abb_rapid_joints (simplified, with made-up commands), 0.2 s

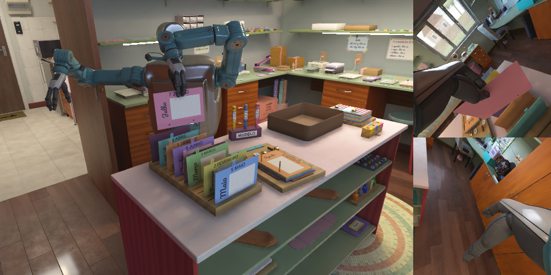R joints -42 83 84 113 87 -84 16, 432 -477 1049, 0 0 -100, 100 0 0, 96, tips 15 -12 123, 21 106 124, 4 106 125. L joints 148 16 -107 99 90 -99 109, 524 102 1129, 12 10 -99, -79 -59 -16, 0, tips 15 -40 124, 21 -53 126, 4 -54 125. Torso joints 214. Base. Camera 1562 395 1385, -91 -17 -38, -17 99 -3
T_ROB_R: MoveAbsJ [-41.5,83.0,84.2,113.5,87.5,-83.9,16.5], v10, fine, tool0;
T_ROB_R: g_MoveTo 96.0;
T_ROB_R: Set_thumb [15.0,-12.0,123.1];
T_ROB_R: Set_index [21.2,105.6,124.3];
T_ROB_R: Set_middle [4.0,106.3,125.3];
T_ROB_L: MoveAbsJ [148.1,15.6,-106.9,98.6,90.2,-99.5,108.9], v10, fine, tool0;
T_ROB_L: g_MoveTo 0.0;
T_ROB_L: Set_thumb [15.3,-39.9,124.0];
T_ROB_L: Set_index [21.1,-52.7,125.5];
T_ROB_L: Set_middle [3.7,-53.9,124.9];
Set_torso [214.0];
Set_base [0.0,0.0,0.0];

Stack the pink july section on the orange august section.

T_ROB_L: MoveAbsJ [147.9,22.3,-108.9,103.3,80.4,-93.3,101.5], v300, fine, tool0;
T_ROB_L: Set_thumb [16.5,-51.3,119.5];
T_ROB_L: Set_index [20.8,-44.8,122.2];
T_ROB_L: Set_middle [4.0,-50.1,123.2];
